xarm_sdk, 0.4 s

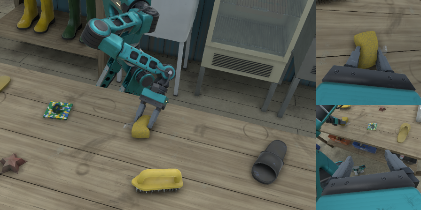R 315 -44 1143, 23 73 -65, 96 -28 2, 94. L 235 568 883, 62 38 -68, 52 -85 0, 47. Camera 703 1317 1771, -43 -61 -67, -86 50 9
right.set_servo_cartesian([315.4, -43.8, 1143.3, 177.8, -49.6, 75.3])
right.set_gripper_position(850)
left.set_servo_cartesian([234.8, 567.9, 883.4, -180.0, -46.8, 31.4])
left.set_gripper_position(426)

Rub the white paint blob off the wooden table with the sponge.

right.set_servo_cartesian([315.5, -43.9, 1143.4, 177.8, -49.7, 75.3])
left.set_servo_cartesian([240.4, 557.9, 882.9, -179.9, -46.7, 31.5])
left.set_gripper_position(421)
